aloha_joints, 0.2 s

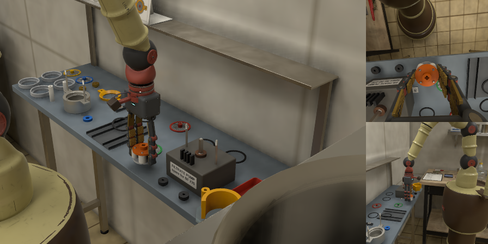R joints 9 7 42 105 0 26 15, 471 -68 51, -1 0 -100, 40 92 0, 59. Torso joints 265. Camera -467 -687 748, 78 41 -48, 47 -88 0
[0.155, 0.126, 0.731, 1.829, -0.004, 0.459, 0.259, 0.44, 0.265]

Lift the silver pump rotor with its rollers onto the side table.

[0.156, 0.167, 0.761, 1.810, 0.006, 0.400, 0.204, 0.41, 0.265]
